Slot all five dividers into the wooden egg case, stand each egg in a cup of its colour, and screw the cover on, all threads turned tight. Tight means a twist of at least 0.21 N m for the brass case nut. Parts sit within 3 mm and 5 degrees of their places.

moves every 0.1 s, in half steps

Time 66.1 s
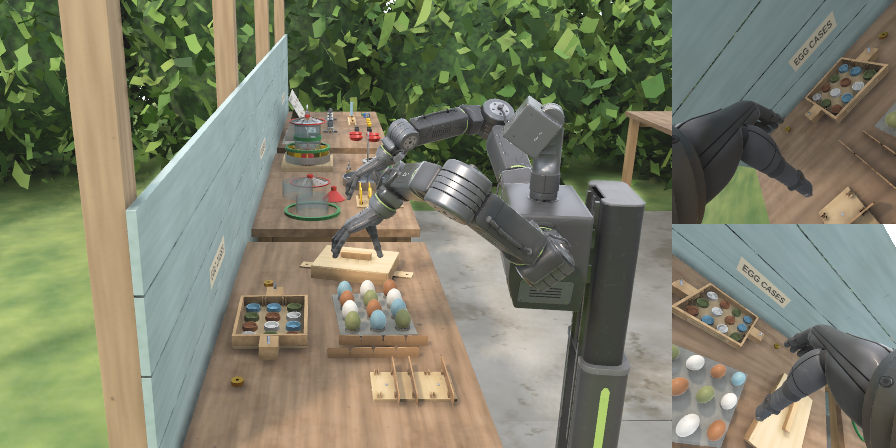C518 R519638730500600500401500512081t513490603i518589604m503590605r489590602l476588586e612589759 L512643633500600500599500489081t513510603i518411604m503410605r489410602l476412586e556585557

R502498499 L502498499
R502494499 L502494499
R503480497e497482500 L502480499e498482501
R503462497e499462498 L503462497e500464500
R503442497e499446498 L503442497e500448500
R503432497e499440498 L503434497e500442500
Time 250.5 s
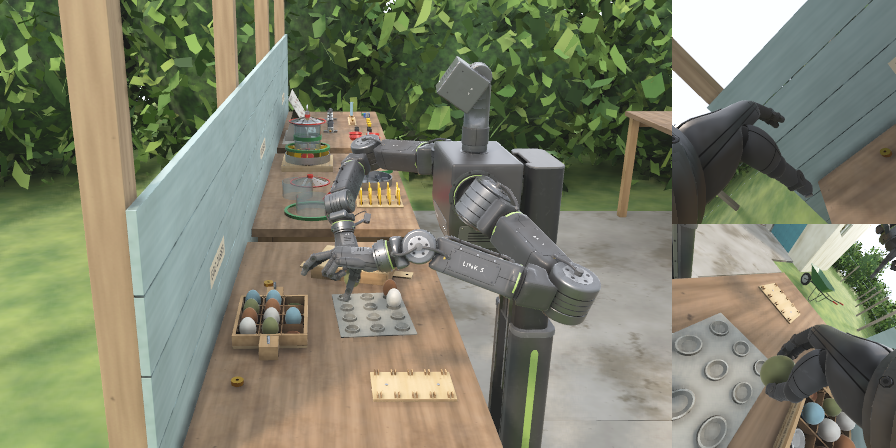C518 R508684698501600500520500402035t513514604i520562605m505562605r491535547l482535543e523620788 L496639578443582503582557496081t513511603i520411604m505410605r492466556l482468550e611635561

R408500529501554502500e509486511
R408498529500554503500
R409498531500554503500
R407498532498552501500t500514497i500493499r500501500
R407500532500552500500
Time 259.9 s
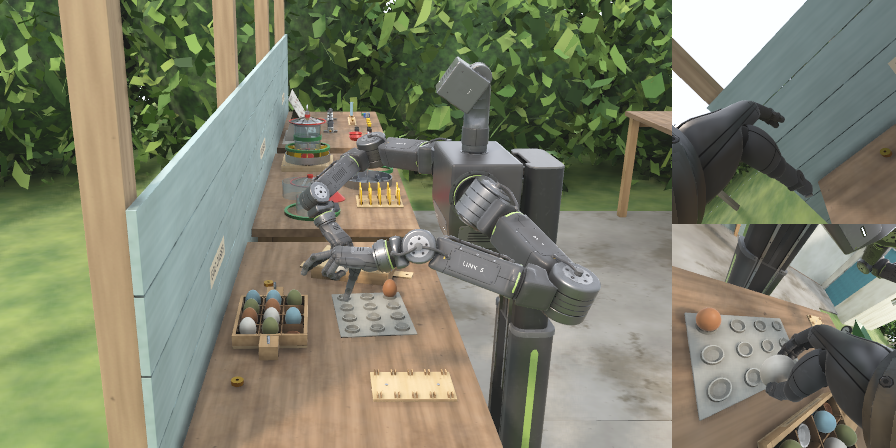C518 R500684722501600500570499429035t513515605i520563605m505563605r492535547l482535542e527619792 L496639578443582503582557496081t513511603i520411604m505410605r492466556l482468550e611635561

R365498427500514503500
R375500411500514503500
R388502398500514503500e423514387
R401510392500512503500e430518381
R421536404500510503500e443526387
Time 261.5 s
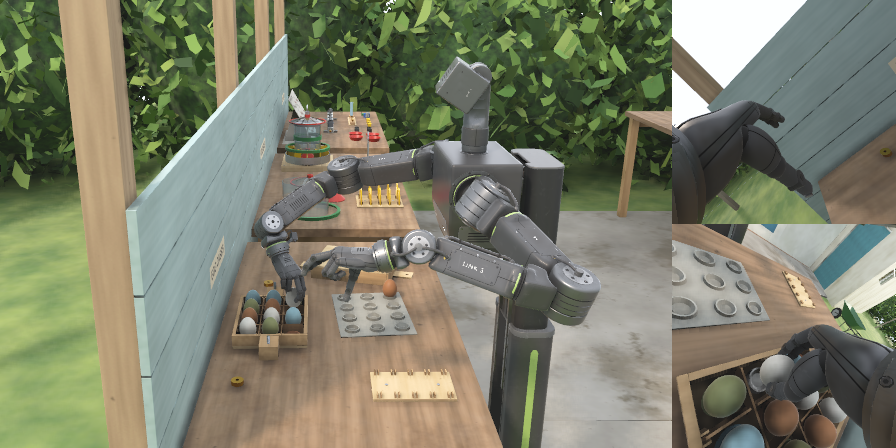C518 R470699696500600500561500421035t513515605i520563605m505563605r492535547l482535542e506629758 L496639577443582503582557496081t513511603i520411604m505410605r492466556l482468550e611635561

R501522502
R501530502
R503532503
R503530503
R503528503
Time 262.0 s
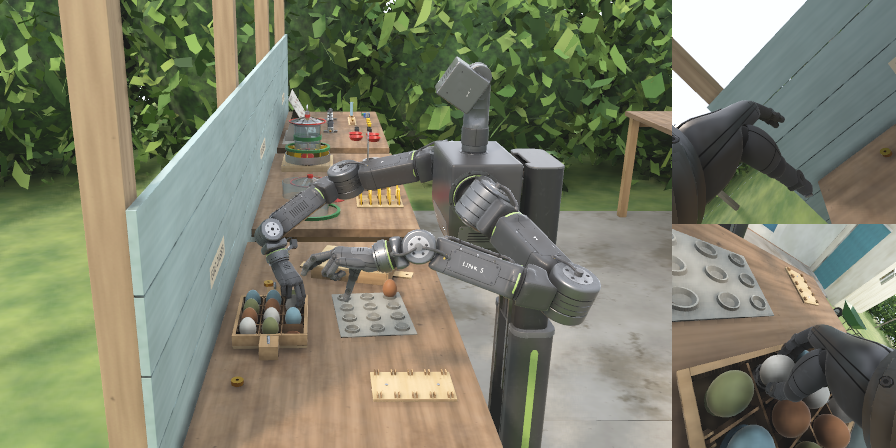C518 R470705696500600500561500421035t513515605i520563605m505563605r492535547l482535542e506633756 L496639577443582503582557496081t513511603i520411604m505410605r492466556l482468550e611635561

R501520502
hold
hold
hold
hold
R503498503t500508499i500496500m500496499
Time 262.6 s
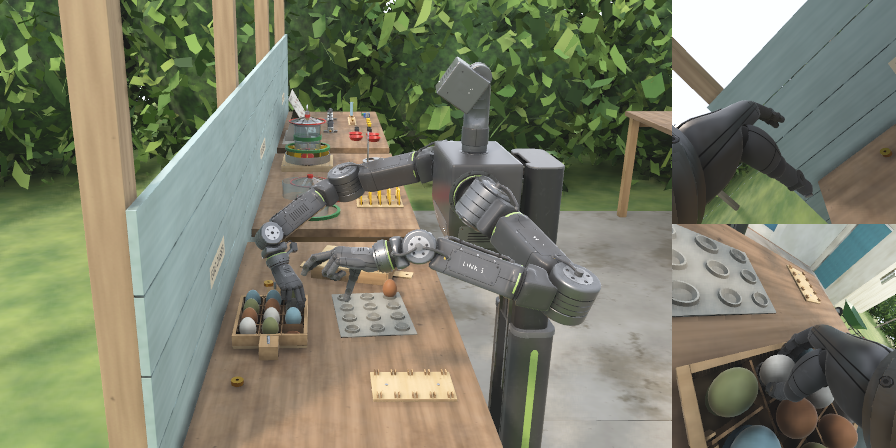C518 R469707696500600500561500421035t513515605i520563605m505563605r492535547l482535542e506634755 L496639577443582503582557496081t513511603i520411604m505410605r492466556l482468550e611635561

Rt501500500i500499500m500499500
R503496503t500499500i500501500m500501500
R501492502t500498500i500502500m500502500
R503472503t500498500i500502500m500502500
R505448503t500498500i500503500m500503500
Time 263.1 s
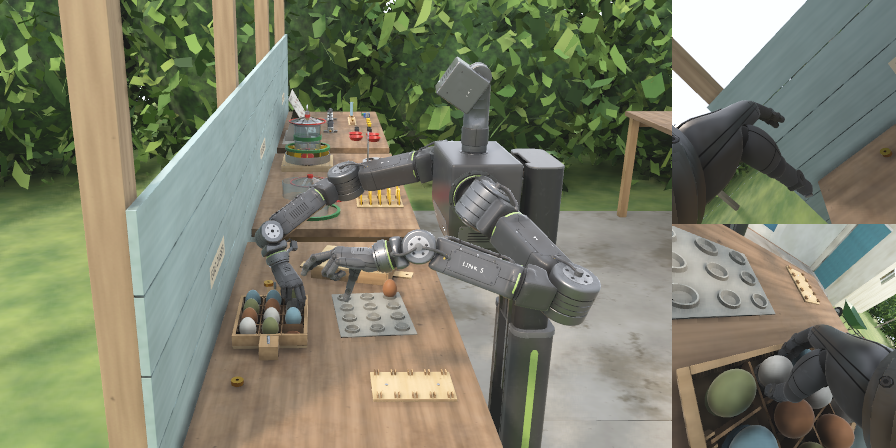C518 R470704696500600500561500421040t513513605i520566605m505566605r492535547l482535542e506634756 L496639577443582503582557496081t513511603i520411604m505410605r492466556l482468550e611635561

R516426510t500493500i500506500m500506500r500499503l500499503e501454536
R532416520500498500500t500498500i500502500m500502500e506446552
R559428537500494500500t500496500i500504500m500504500r500498504l500498505e519446573
R586448554500492500500i500502500r500500505l500499503
R607470567499490498500i500503500m500503500r500500504
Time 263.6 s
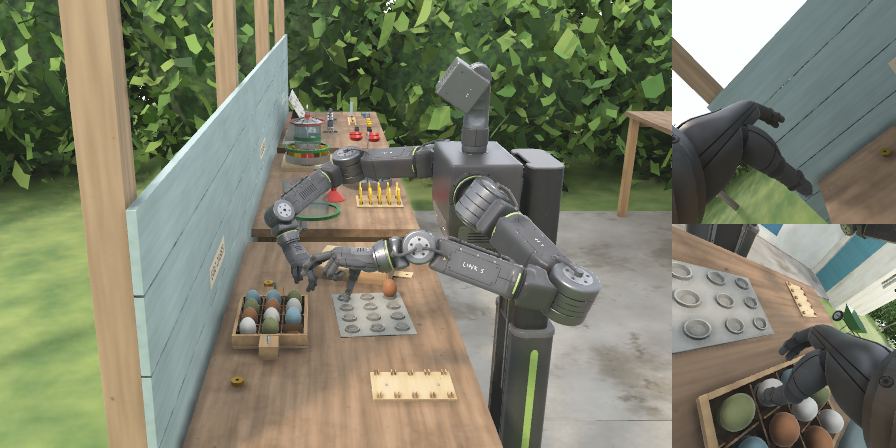C518 R479691702499600500563501423051t513508605i520571605m505571605r492534553l482533547e508624767 L496639577443582503582557496081t513511603i520411604m505410605r492466556l482468550e611636561

R619486573500488497500t500498500l501500501
R625494576500488497500r500500502l501500502
R628498576500486497500e571486592
R628500576499486498500e577488587
R628500576499486498500l500500501e582484583
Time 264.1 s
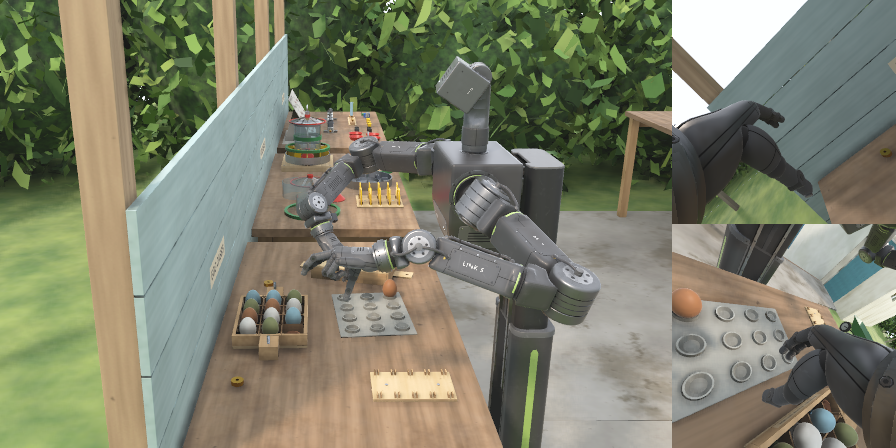C518 R502690716499600500570500428053t513506605i520572605m505572605r492534556l482533549e521621786 L496639578443582503582557496081t513511603i520411604m505410605r492466556l482468550e611635561

R628500576499488498500
R628500576500488497500i500501500m500501500
R628500576500488497500
R626502575500488497500
R617518570502488499500
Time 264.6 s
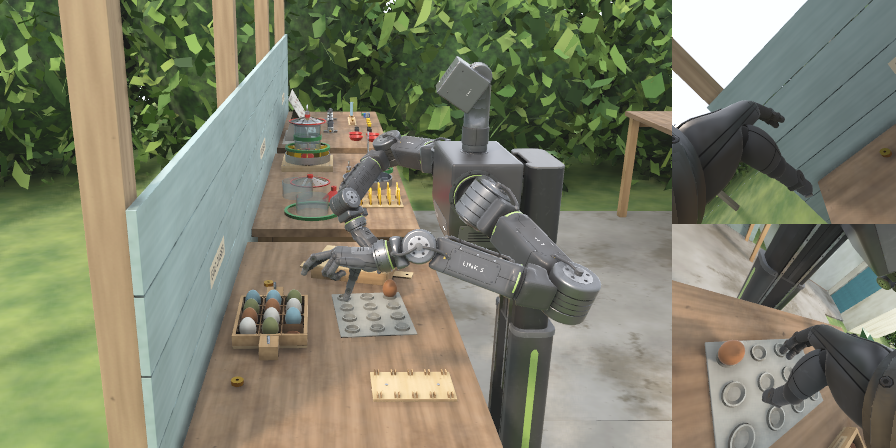C518 R526690731499600499575500434054t513506605i520573605m505573605r492534556l482533550e540620801 L496639578443582503582557496081t513511603i520411604m505410605r492466556l482468550e611635561

R602536561502490499500
R574552543502492499500
R544556526
R521542513
hold
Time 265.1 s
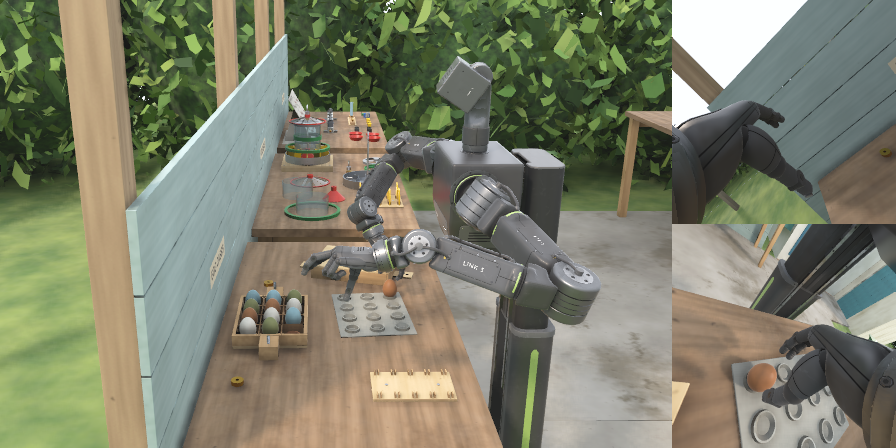C518 R538699737500600500578500437054t513506605i520573605m505573605r492534556l482533550e551621806 L496639578443582503582557496081t513511603i520411604m505410605r492466556l482468550e611635561

hold
hold
R503500500
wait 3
R501520502
R501540502t500502500i500497500m500497500
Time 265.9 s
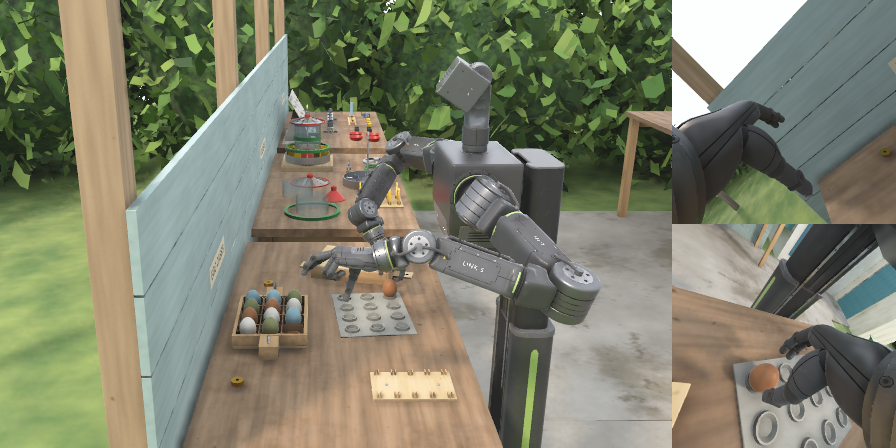C518 R538700738500600500578500437054t513506605i520573605m505573605r492534556l482533550e551622806 L496639578443582503582557496081t513511603i520411604m505410605r492466556l482468550e611635561

R501554502t500504500i500495500m500495500e474514488
R500554500i500495500m500495500
R500538500498500501500t500504500i500495500m500495500
R503522500t500504500i500495500m500495500
Rt500504500i500495500m500495500
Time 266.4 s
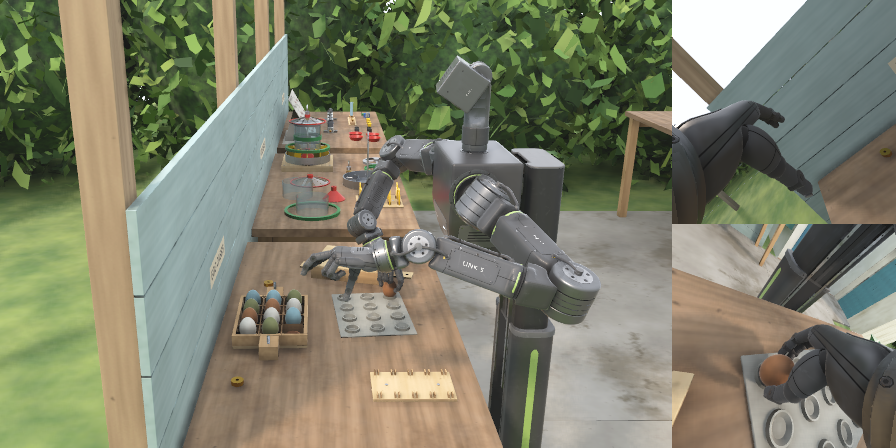C518 R538709738500600500578500437042t513511605i520566605m505566605r492534556l482533550e547624804 L496639578443582503582557496081t513511603i520411604m505410605r492466556l482468550e611635561

Rt500504500i500495500m500495500
Rt500504500i500495500m500498500
Rt500502500i500499500
Rt500508499i499497500m500496499r500500498l500500499
Rt501514497i499494499m500493498l500500498
Rt501515497i499493499r500500497
Rt501516497i499491498m500491498l501500498
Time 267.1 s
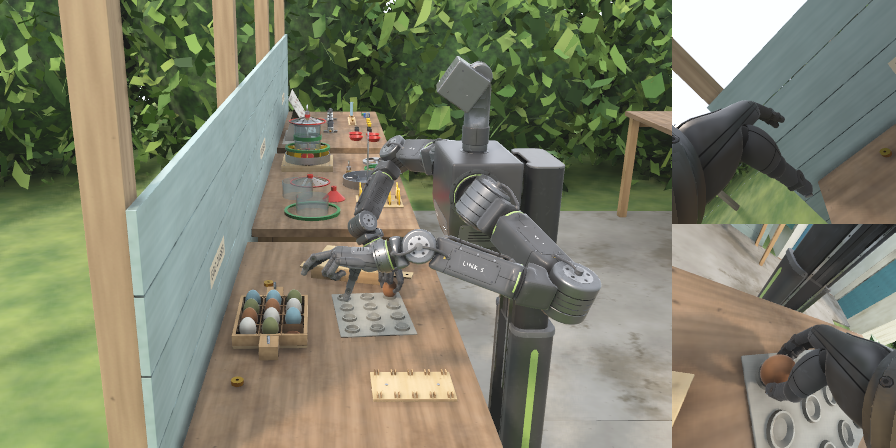C518 R538710738500600500578500437036t513515604i520563606m505563605r492534554l482533548e547625804 L496639578443582503582557496081t513511603i520411604m505410605r492466556l482468550e611635561

R501496502r500500498l501500498
R501474502r500500498
R500446500r500500498l500500498
R502420499t500514498i500493499m500492498r500500498l500500498
R500404497t500511498i500494499m500494498r500500498
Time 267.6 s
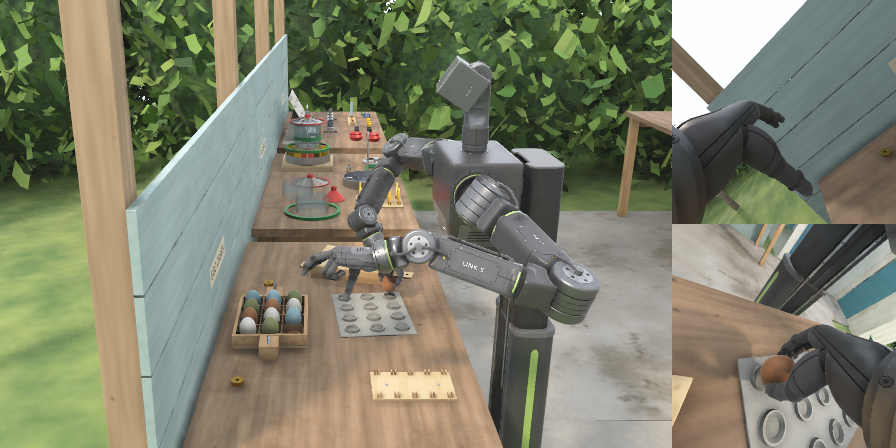C518 R538703738500600499578500437035t513514605i520562605m505562606r492534551l483533546e549622805 L496639578443582503582557496081t513511603i520411604m505410605r492466556l482468550e611635561

R491396489500506500500t500513498i499493499m500493498r499500498l500501498
R478398477502514499500t501515497m500492498
R457418455502528499500t501517497i499492499r500501498
R438446434500540500500r500501499l500501499
R425470419499548498500r500501499e430492472
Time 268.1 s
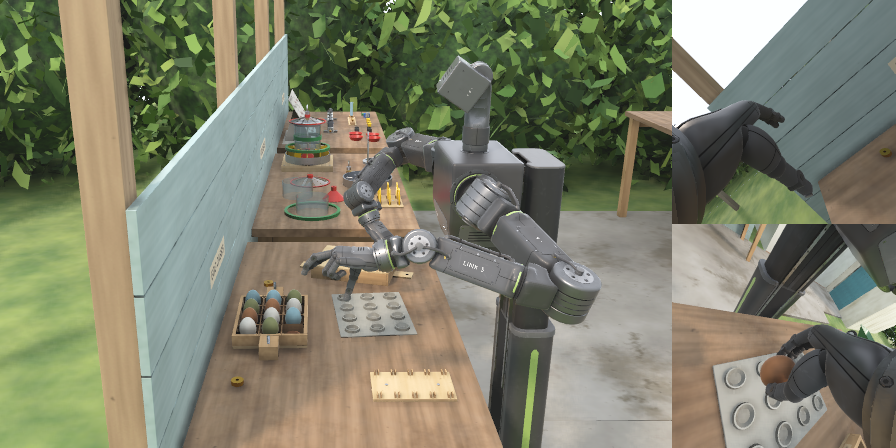C518 R532686732500600500570501429035t513514605i520562606m505562606r492534548l482534543e550618806 L496639578443582503582557496081t513511603i520411604m505410605r492466556l482468550e611635561

R419486411499552498500i499492498r500501499
R416494411499554498500
R416498408498554501500
R416498408498556501500
R416498408498556501500
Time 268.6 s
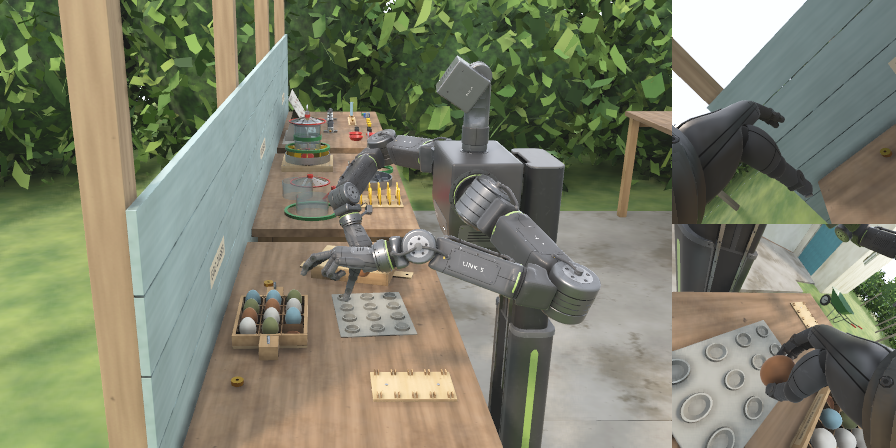C518 R516684715501600501541500409035t513514605i520562605m505562606r492535547l482535543e534618798 L496639578443582503582557496081t513511603i520411604m505410605r492466556l482468550e611635561

R416498408498556501500
R415498409498554501500e428496438
R414498408498554501500e427490430
R415498409500554503500
R416498408500554503500
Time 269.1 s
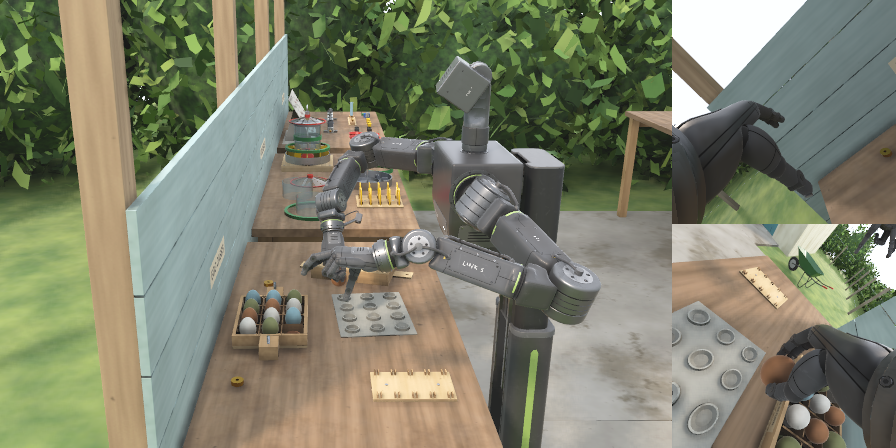C518 R499684697501600501505501400035t513514605i520562605m505562606r492535547l482535543e520617786 L496639578443582503582557496081t513511603i520411604m505410605r492466556l482468550e611635561

R416498408498554504500t502516497r499501500
R416498408497556503500
R415500409497556503500
R415504409498556501500
R417512412500554503500
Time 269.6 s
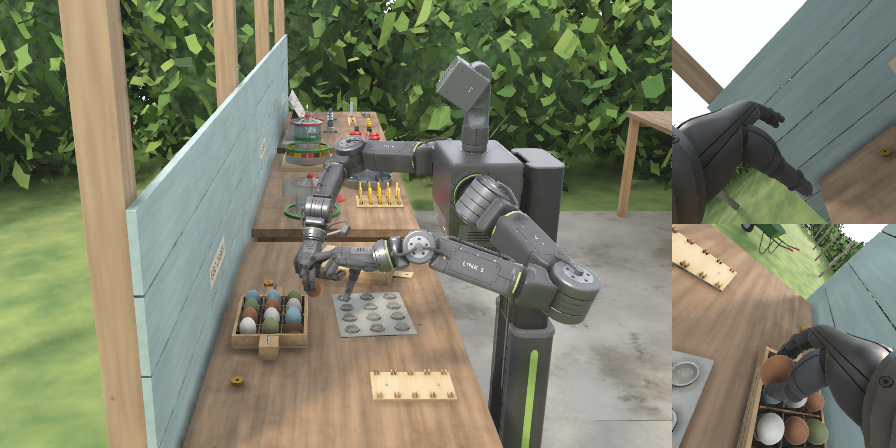C518 R484684681501600501473501404035t513514605i520562605m505562606r491536547l482535543e509618769 L496639577443582503582557496081t513511603i520411604m505410605r492466556l482468550e611635561

R428536422500546503500
R443562438500538503500e476548421
R463574458497526503500e487552441
R481574480
R494554492
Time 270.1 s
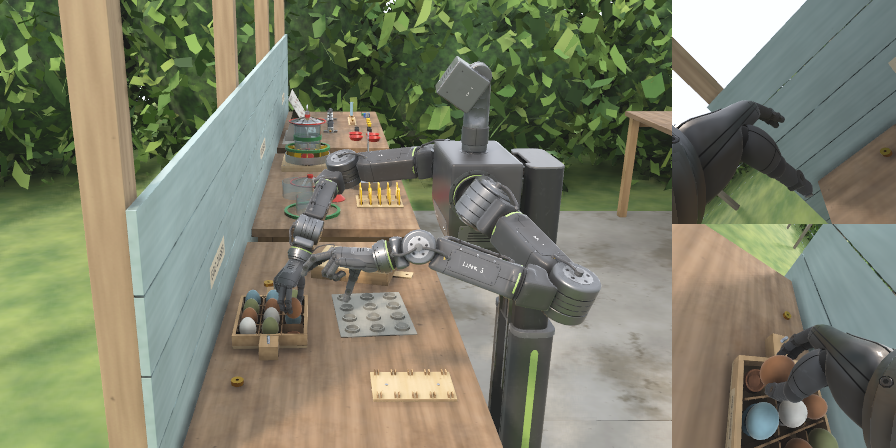C518 R471695667501600500447501415035t513514605i520562605m505562606r491536547l482535543e504626755 L496639577443582503582557496081t513511603i520411604m505410605r492466556l482468550e611635561

R500532500500502503500
R501512502t502514498i499493499
Rt502512498i499495499m500494498
hold
Rt501512498
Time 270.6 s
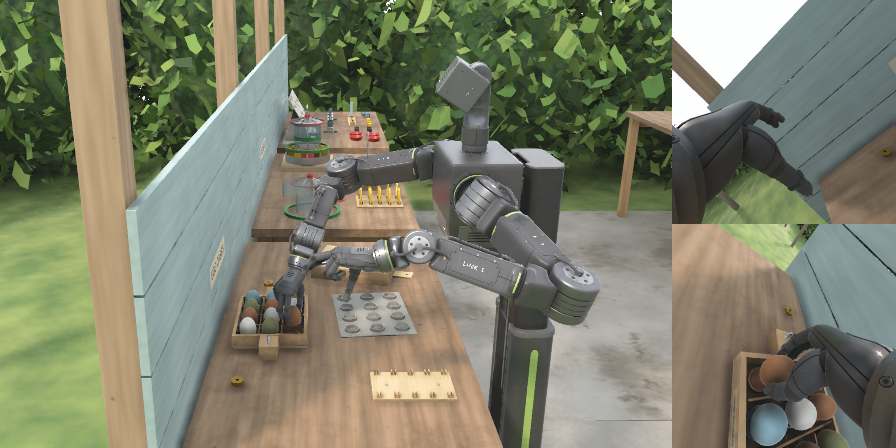C518 R471699667500600500447500415036t514514605i520562605m505562605r491536547l482535543e504628754 L496639577443582503582557496081t513511603i520411604m505410605r492466556l482468550e611635561

R501500502t500512498i499494499
R503510500501500502500
R503522500503500503500
R503530500
R503532500
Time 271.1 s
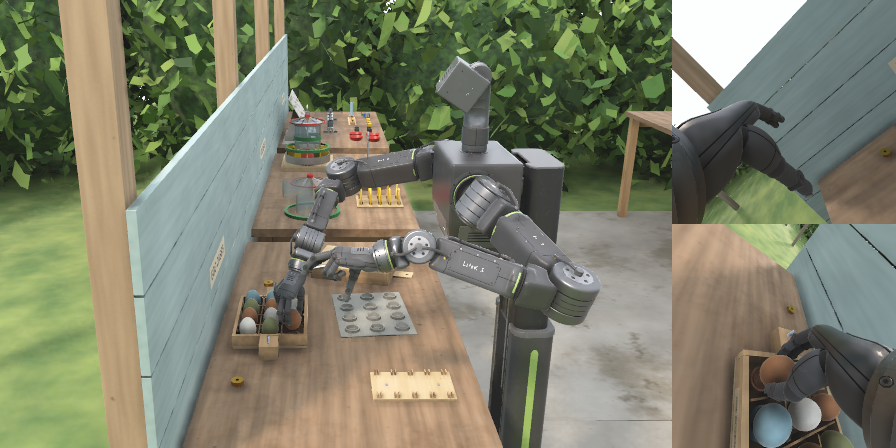C518 R471702667499600501447500415036t514514605i520562605m505562605r491536547l482535543e504630753 L496639577443582503582557496081t513511603i520411604m505410605r492466556l482468550e611635561

R501530502
R504526502
R503518503
hold
hold
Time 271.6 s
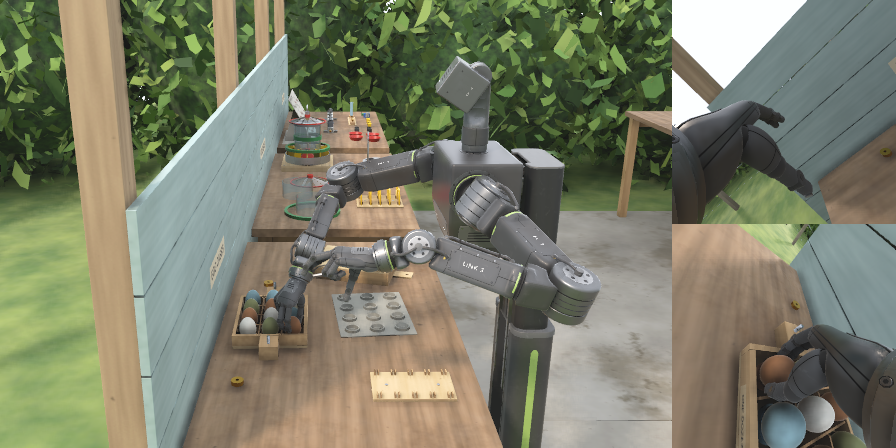C518 R471707667499600501447500415036t514514605i520562605m505562605r491536547l482535543e505633752 L496639577443582503582557496081t513511603i520411604m505410605r492466556l482468550e611635561

hold
hold
Rt500506499i500497499m500497499
R501496502t501500500i500499500m500499500
Rt500499500i500501500m500501500
R501490502t500499500i500502500m500502500
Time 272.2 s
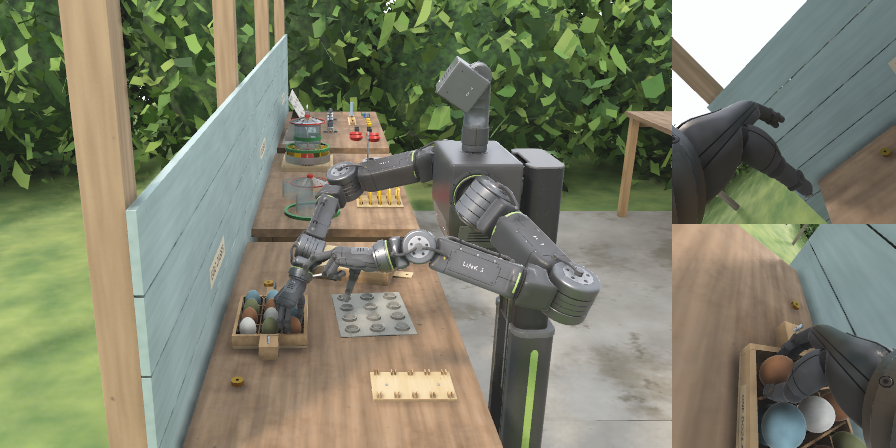C518 R471707667499600501447500415039t514512605i520563605m505563605r491536547l482535543e505633752 L496639577443582503582557496081t513511603i520411604m505410605r492466556l482468550e611635561

R501470502t500498500i500503500m500503500
R501444504t499500500i500501500m500501500
R495422519t500495500i500506500m500506500r500499501l500500501e495446525
R487412541500498500500t499498500i500503500m500504500r500499504l501498502
R474428576500496500500t499497500i500505500m500505500r500499503l500498504
